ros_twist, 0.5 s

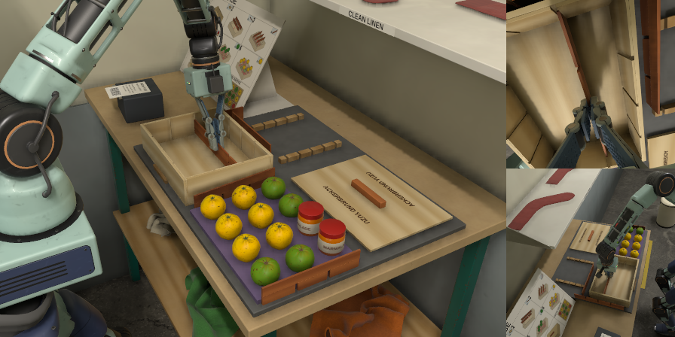R 470 256 63, -1 -22 -98, 100 -2 0, 3. Base. Camera 3 -767 700, 41 74 -54, 87 -49 0

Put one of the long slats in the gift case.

twist: {linear: {x: 0.000, y: 0.000, z: -0.010}, angular: {x: 0.00, y: 0.00, z: 0.00}}
gripper: {position: 0.017}
cmd_vel: {linear: {x: 0.000, y: 0.000}, angular: {z: 0.000}}
